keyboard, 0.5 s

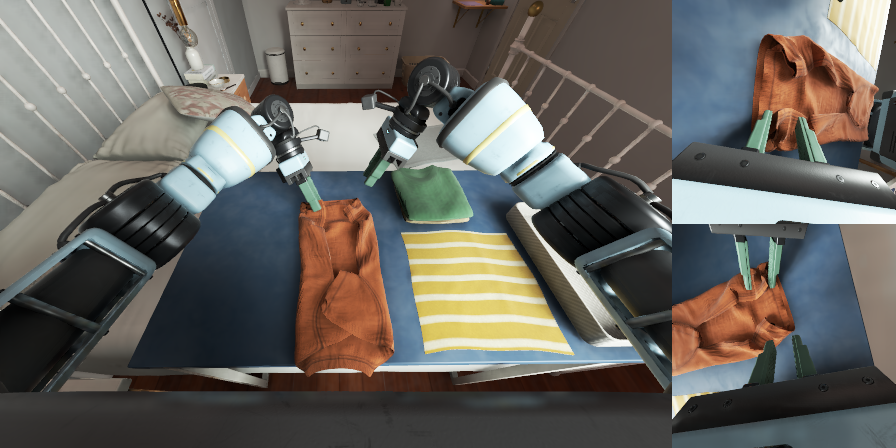R 79 340 411, -43 90 -8, 1 10 100, 24. L -48 398 382, 42 80 -43, 0 -47 -88, 34. Base. Head 0 52. Camera 1230, 0 78 62, 100 0 0

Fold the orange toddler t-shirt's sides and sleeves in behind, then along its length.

L> s9
